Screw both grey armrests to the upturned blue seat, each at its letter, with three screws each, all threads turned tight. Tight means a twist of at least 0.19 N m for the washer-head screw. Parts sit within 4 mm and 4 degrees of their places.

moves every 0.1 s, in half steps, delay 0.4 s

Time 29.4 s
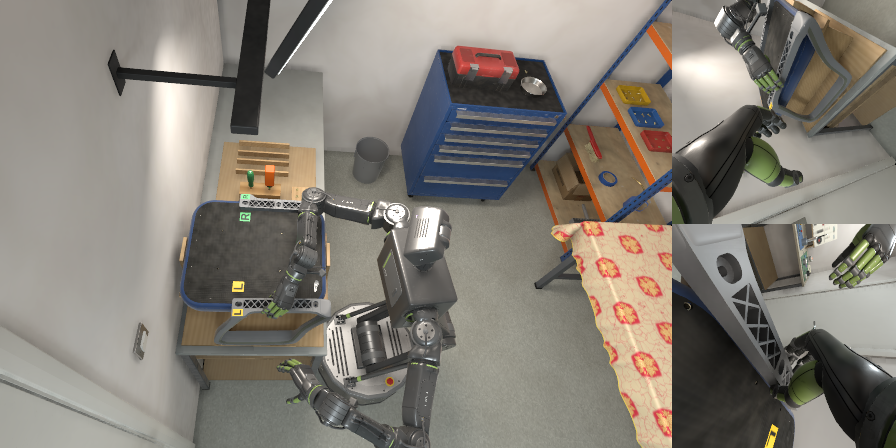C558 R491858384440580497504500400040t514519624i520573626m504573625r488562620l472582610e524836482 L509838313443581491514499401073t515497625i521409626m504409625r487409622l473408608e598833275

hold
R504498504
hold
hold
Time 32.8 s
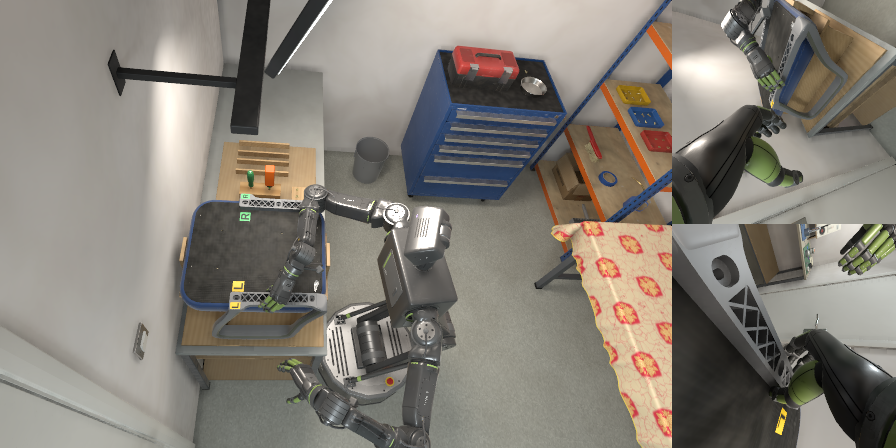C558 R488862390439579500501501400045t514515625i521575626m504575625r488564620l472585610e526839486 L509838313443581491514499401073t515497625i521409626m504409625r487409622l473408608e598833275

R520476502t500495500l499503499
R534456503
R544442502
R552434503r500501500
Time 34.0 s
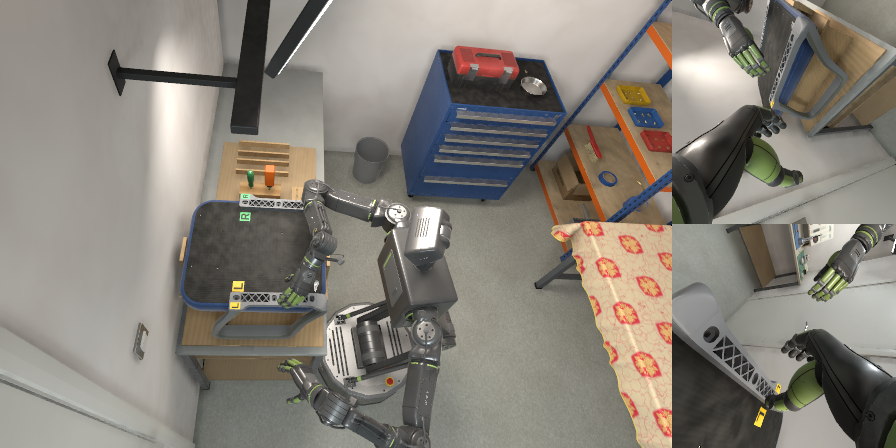C558 R505841390439579500501501400073t515503624i521590626m504591625r488591621l472593608e524827483 L509838313443581491514499401073t515497625i521409626m504409625r487409622l473408608e598833275

hold
hold
hold
hold
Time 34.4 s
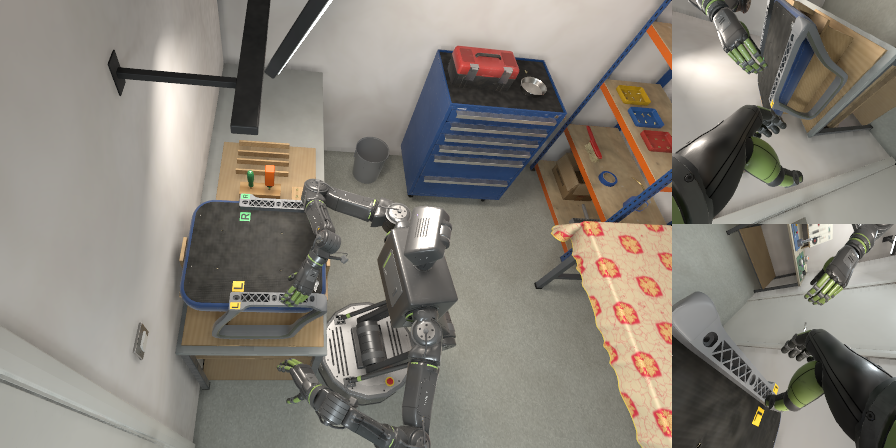C558 R506838390439579500501501400073t515503624i521590626m504591625r488591621l472593608e523825482 L509838313443581491514499401073t515497625i521409625m504409625r487409622l473408608e598833275

hold
R502522500
R502546500
R502562498
R502564498
R502558498
R502548500
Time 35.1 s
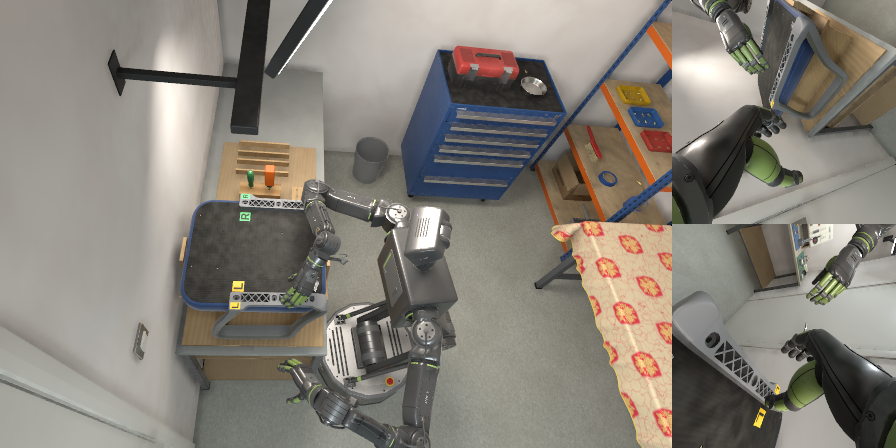C558 R506842389439579500501501400073t515503624i521590626m504591625r488591621l472593608e523826482 L509838313443581491514499401073t515497625i521409625m504409625r487409622l473408608e598833275

R502538500
R502530500
R502518498
R502508496e499496494
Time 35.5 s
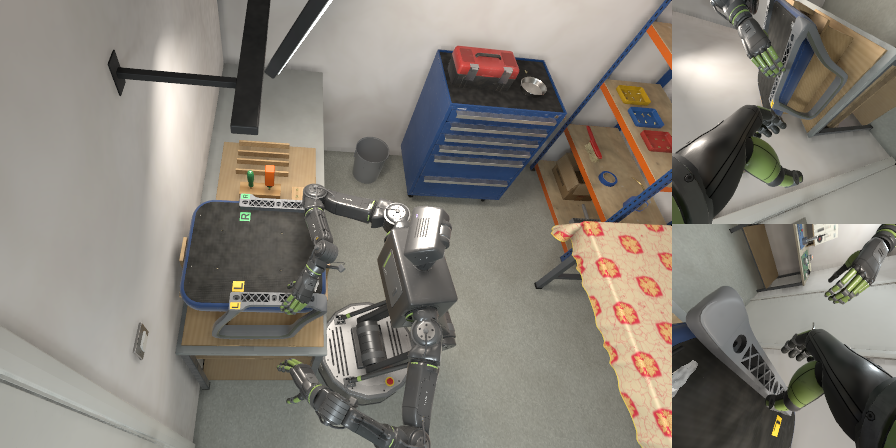C558 R506855389439579500501501400073t515503624i521590626m504591625r488591621l472593608e524834483 L509838313443581491514499401073t515497625i521409626m504409625r487409622l473408608e598833275

R501500494e497494490
R501498494
R502498496500500500500
Rt500502501
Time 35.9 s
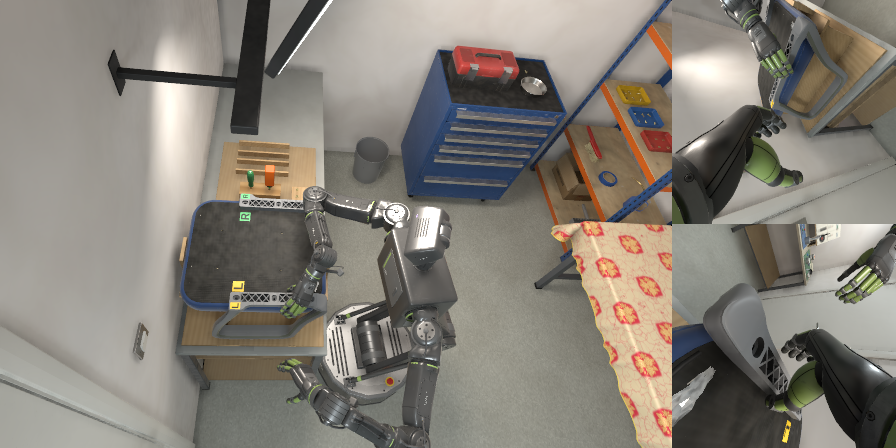C558 R506861388439579500501501400073t515503624i521590626m504591625r488591621l472593608e525839484 L509838313443581491514499401073t515497625i521409626m504409625r487409622l473408608e598833275

hold
hold
Rt500502500
hold
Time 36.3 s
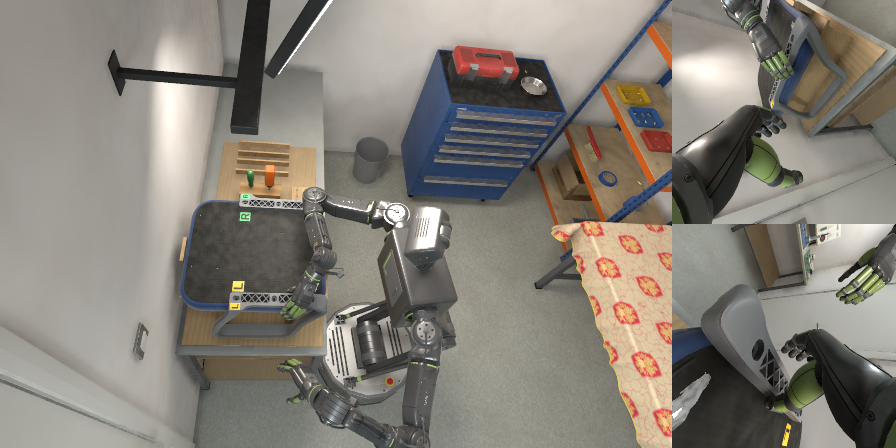C558 R506861386439579501501501400074t515501624i521590626m504591625r488591621l472593608e524838482 L509838313443581491514499401073t515497625i521409626m504409625r487409622l473408608e598833275

hold
hold
hold
Rt500499500
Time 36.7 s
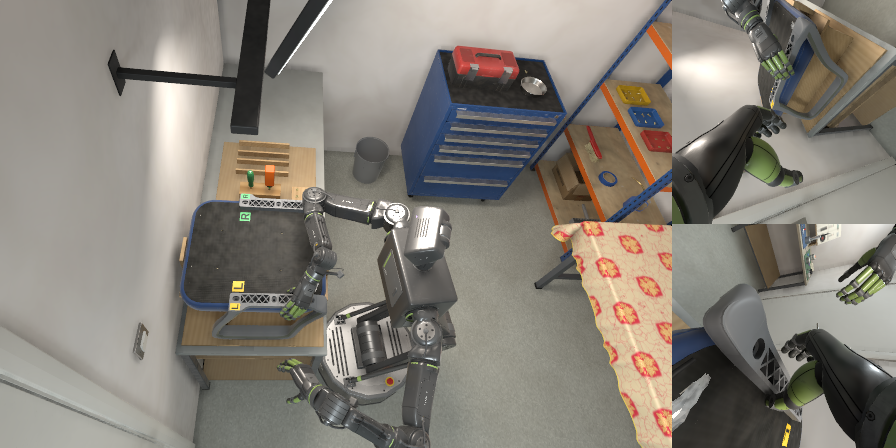C558 R506861386439579501501501400072t515503625i521590626m504591625r488591621l472593608e524838482 L509838313443581491514499401073t515497625i521409625m504409625r487409622l473408608e598833275

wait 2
R491498513
R476498524
R456498522
R441500513
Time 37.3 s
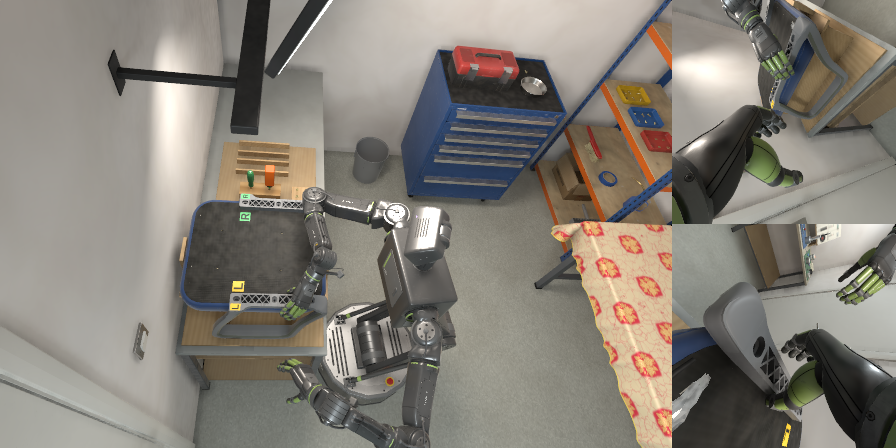C558 R506861386439579501501501400072t515503625i521590626m504591625r488591621l472593608e524838482 L509838313443581491514499401073t515497625i521409625m504409625r487409622l473408608e598833275

R433500506
R433500504
R439498505
R449498508
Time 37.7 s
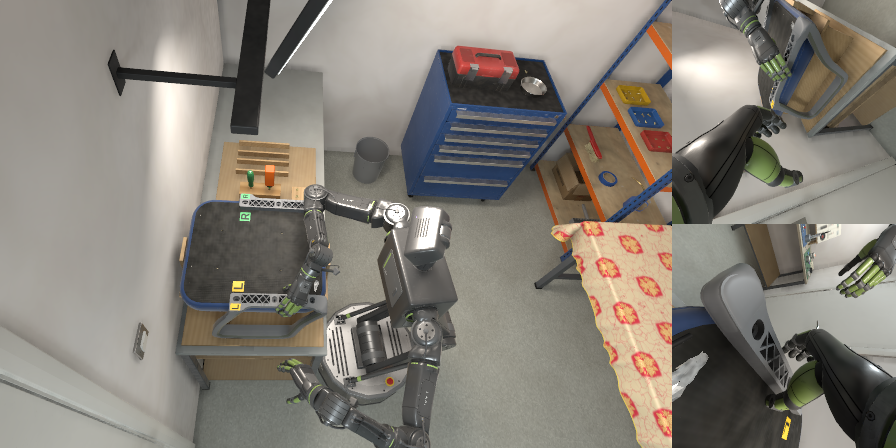C558 R501861390439579501501501400073t515503625i521590626m504591625r488591621l472593608e526838486 L509838313443581491514499401073t515497625i521409625m504409625r487409622l473408608e598833275

R469498511
R487498513
R497498512
R501498510
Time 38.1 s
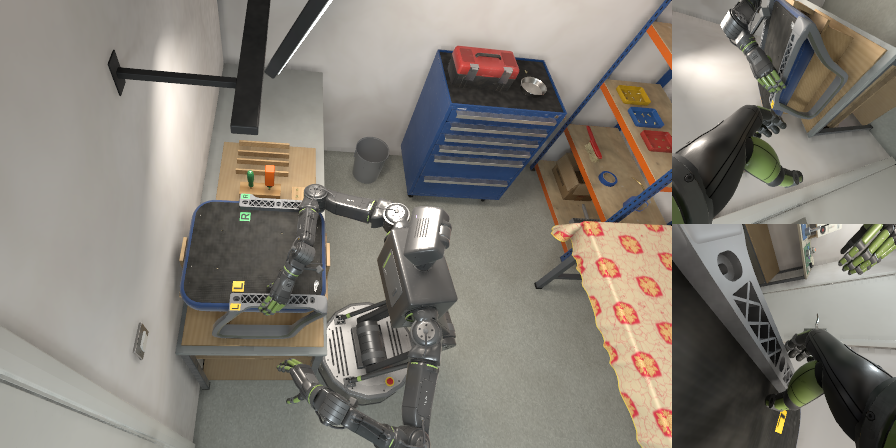C558 R487861390440580501501501400073t515503625i521590626m504591625r488591621l472593608e525838486 L509838313443581491514499401073t515497625i521409625m504409625r487409622l473408608e598833275

hold
R502498504
hold
hold
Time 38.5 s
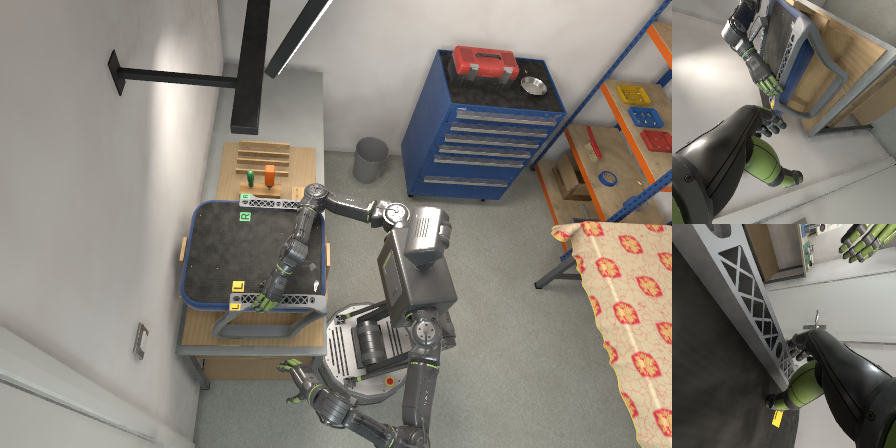C558 R482861392439579500501501400073t515503625i521590626m504591625r488591621l472593608e526838487 L509838313443581491514499401073t515497625i521409626m504409625r487409622l473408608e598833275

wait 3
R501498506
R501498508i499500500m501499500
Ri499500499
R501498506
Ri500499499
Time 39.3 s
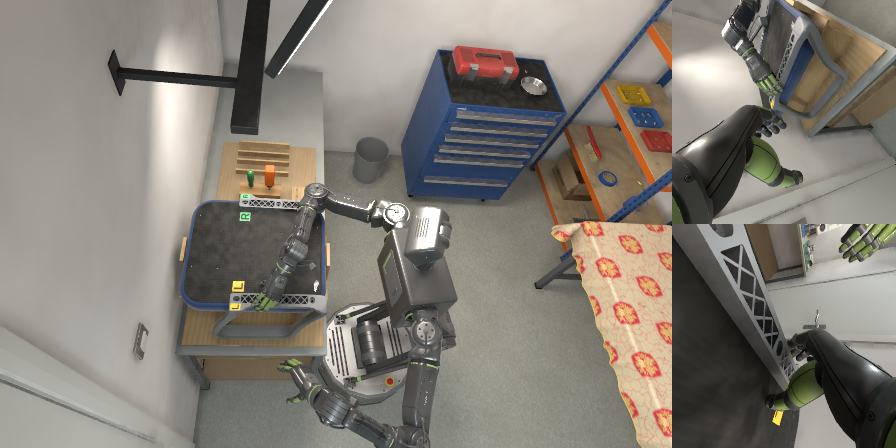C558 R482861393439579500501501400073t515503625i521591626m504591625r488591621l472593608e526838487 L509838313443581491514499401073t515497625i521409626m504409625r487409622l473408608e598833275

hold
hold
Ri500499501
hold
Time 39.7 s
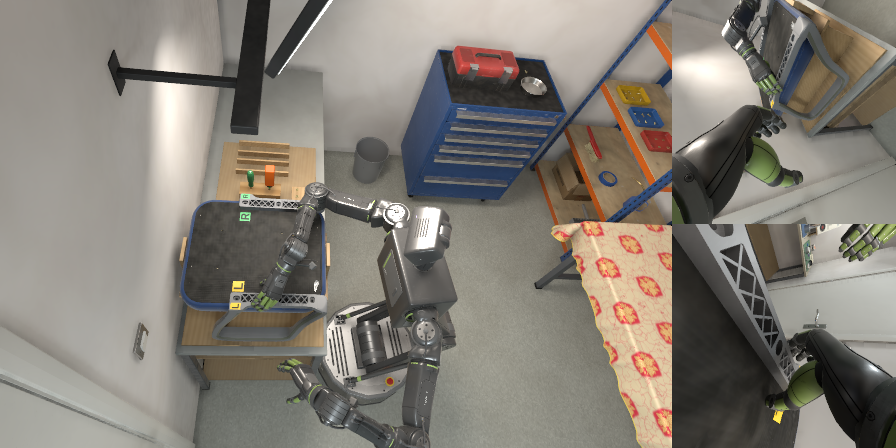C558 R482861393439579500501501400074t515503625i521592625m504591625r488591621l472593608e526838488 L509838313443581491514499401073t515497625i521409625m504409625r487409622l473408608e598833275

Rm499499500
Rm499500500
hold
hold
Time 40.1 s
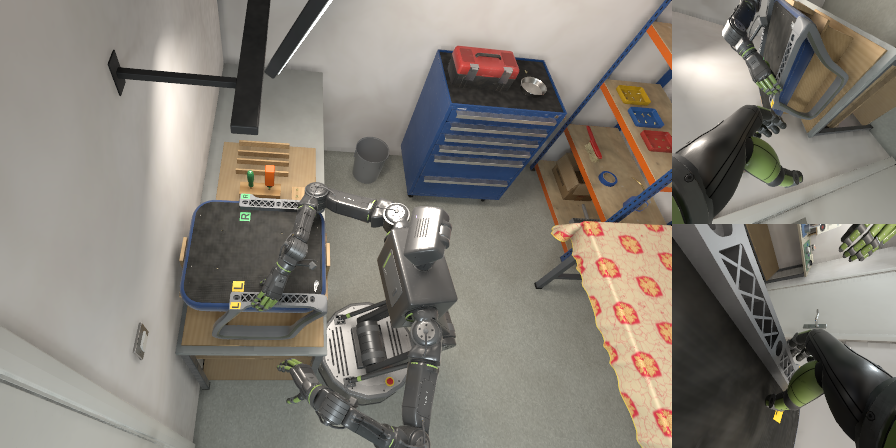C558 R482861394439579500501501400073t515503625i521591625m505591625r488591621l472593608e526838488 L509838313443581491514499401073t515497625i521409626m504409625r487409622l473408608e598833275

hold
hold
R507490493
R514482483
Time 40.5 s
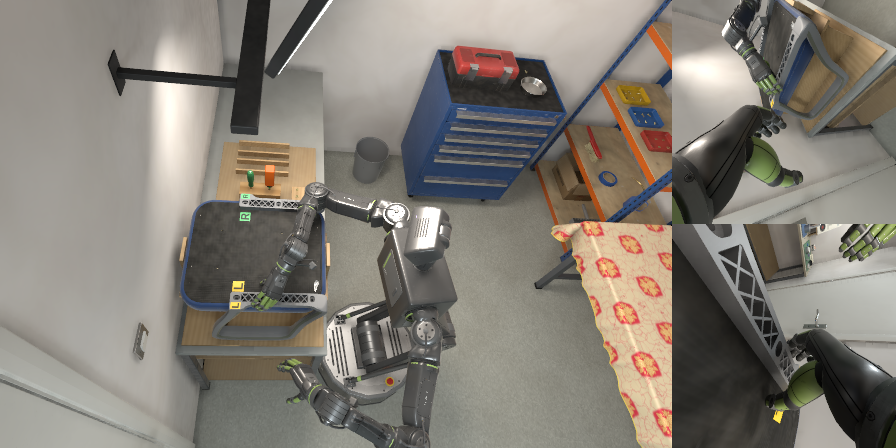C558 R482861394439579500501501400073t515503625i521590626m504591625r488591621l472593608e526838488 L509838313443581491514499401073t515497625i521409626m504409625r487409622l473408608e598833275

R525466484
R537454491
R554444497
R564438500e495462493
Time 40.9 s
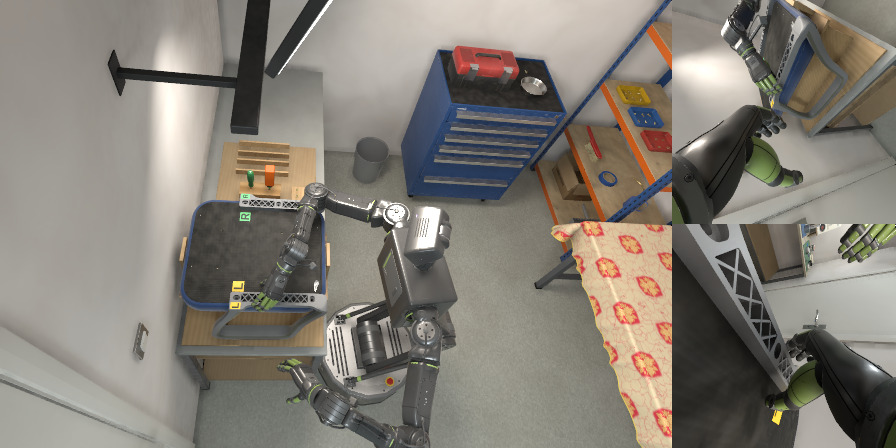C558 R483860392439579500501501400073t515503625i521590626m504591625r488591621l472593608e526838487 L509838313443581491514499401073t515497625i521409625m504409625r487409622l473408608e598833275

R570438502e496456496
R570444502 Le500498500
R556456503
R540472504
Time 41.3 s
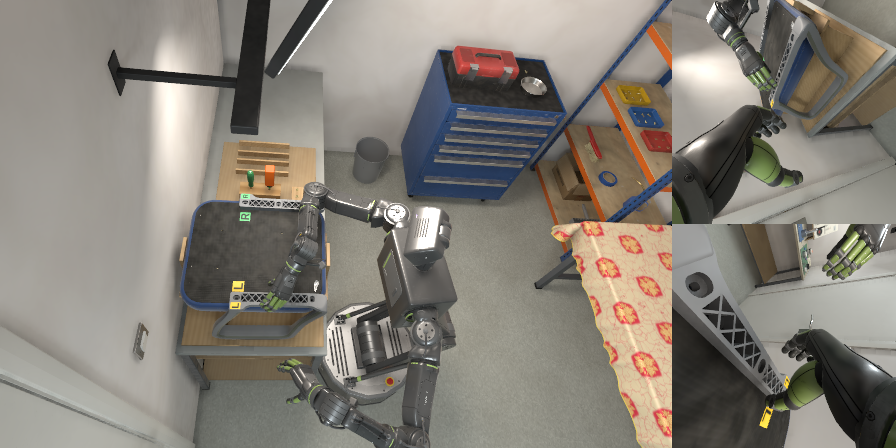C558 R491851390439579500501501400073t515503625i521590626m504591625r488591621l472593608e525833485 L509838313443581491514499401073t515497625i521409626m504409625r487409622l473408608e598833275

R522478502
hold
hold
hold
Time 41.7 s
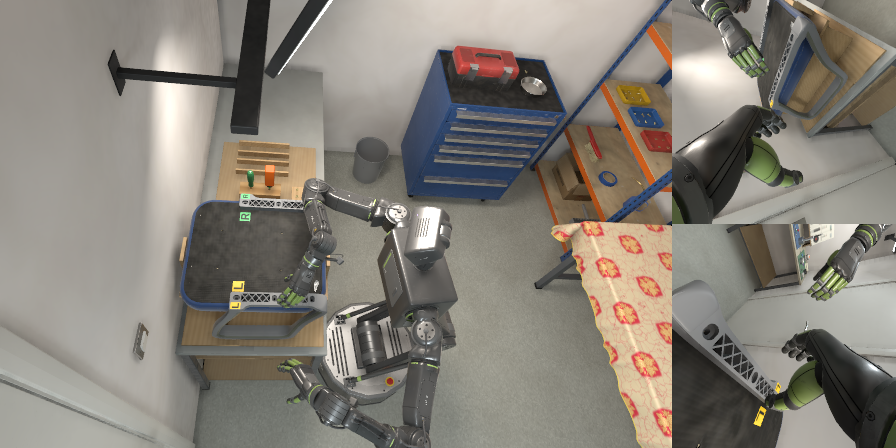C558 R504840390439579500501501400073t515503625i521590626m504591625r488591621l472593608e524826484 L509838313443581491514499401073t515497625i521409626m504409625r487409622l473408608e598833275

hold
hold
hold
R502502502 L502502502
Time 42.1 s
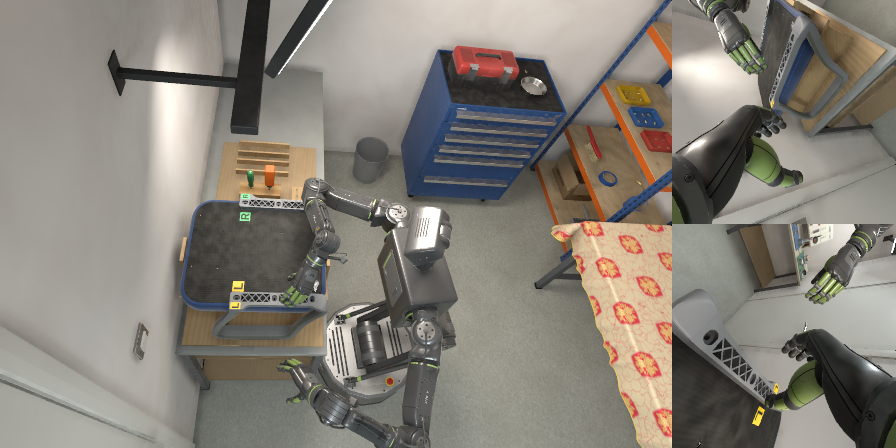C558 R506839390439579500501501400073t515503625i521590626m504591625r488591621l472593608e524824483 L509838313443581491514499401073t515497625i521409626m504409625r487409622l473408608e598833275

R502516502e500512500 L502516502e496518500
R502532504e500530500 L502532504e498538500
R502542504e500544498 L502542504e496550502
R502536502e500540498 L502536502e496542502
R502526502500500500500e500528498 L502524502e496530502
L502510502
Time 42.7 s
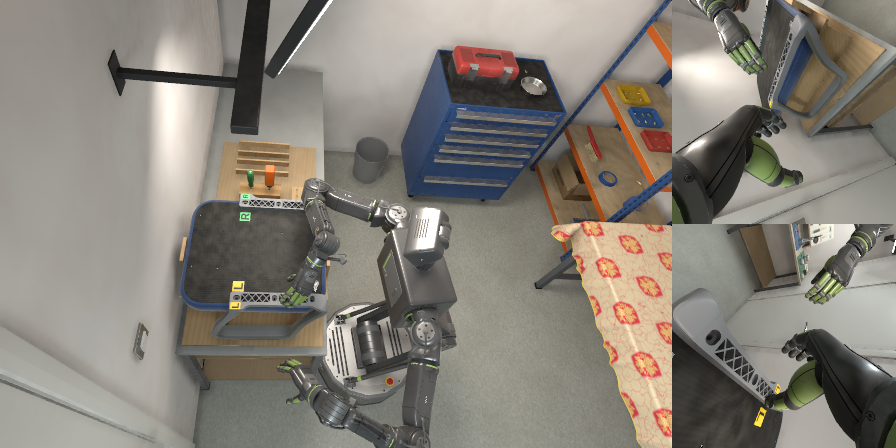C558 R506842390439579501501501400073t515503625i521590626m504591625r488591621l472593608e524825483 L509841313443581491514499401073t515497625i521409626m504409625r487409622l473408608e598834275

hold
hold
hold
hold
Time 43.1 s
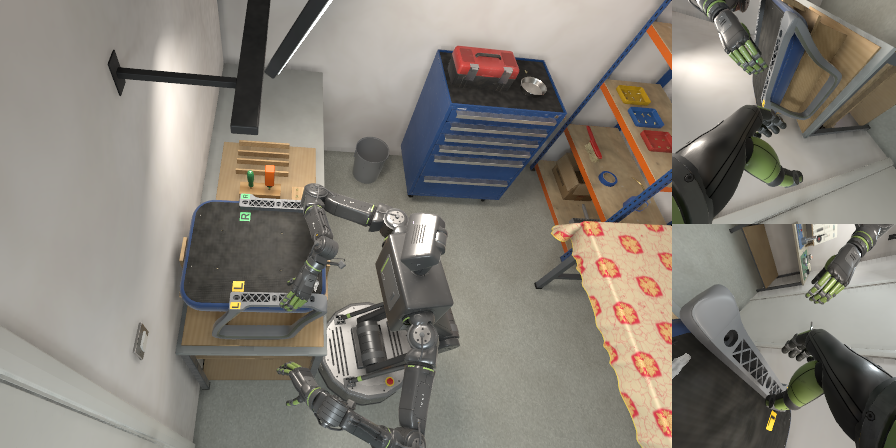C558 R506849390439580501501502400073t515503625i521590626m504591625r488591621l472593608e524833483 L509848313443581491514499401073t515497625i521409626m504409625r487409622l473408608e598843275

Ri500501500
Rt500498500i499504500m500492498r500497500
Rt500493500i497509500m501470486r500481495l502488503
Rt500488499i496512499m502458468r501457477l505461496
Rt500488498i496511498m502465457r502454454l507447473
Rm502483468r501472452l504462451
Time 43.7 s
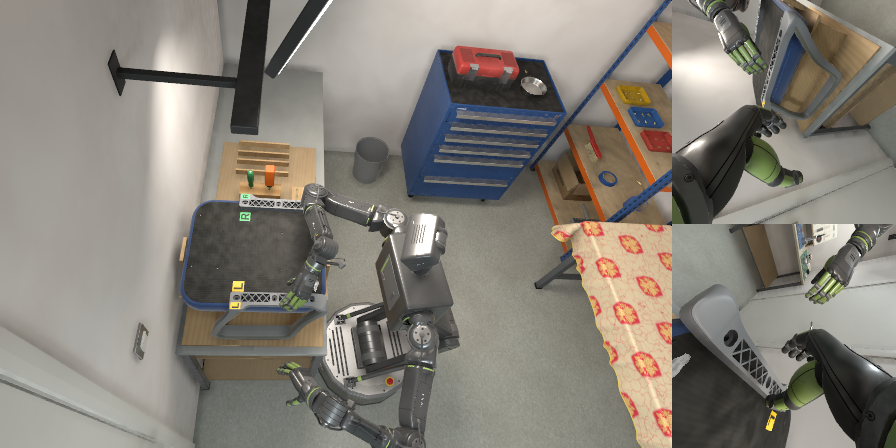C558 R506849390439579501501502400073t515503625i521591626m504590625r488591621l472593608e524833483 L509848313443581491514499401073t515497625i521409626m504409625r487409622l473408608e598843275

Rm501495484r501493470l501487460
Rm500498493r501500489l499501479
Rm500500495l501501495
R503498510500502500500t500513502i499493502r500500498l501501496
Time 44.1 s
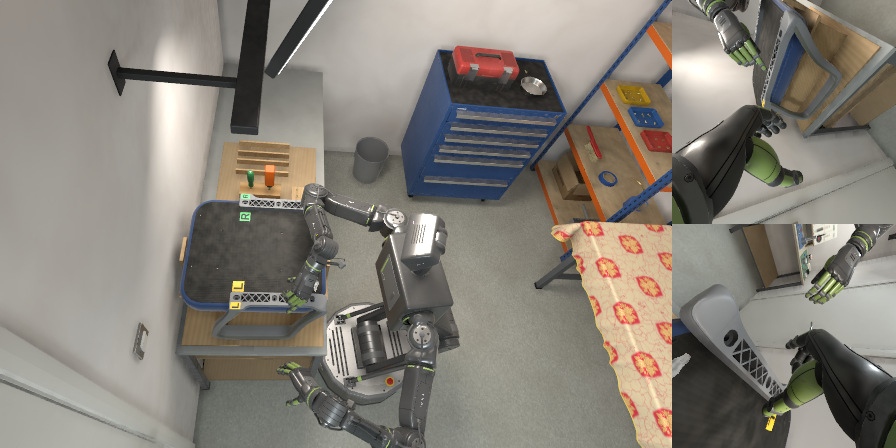C558 R506849390439579501501502400070t515490624i516605624m506546587r489542587l479542594e524834483 L509848313443581491514499401073t515497625i521409625m504409625r487409622l473408608e598843275

R503498534498508498500t500516500i499488502r500500499
R505498561494514495500t500515497
R507500585493518491500t500511491i500489496
R507502599493522491500t501512484i500490492
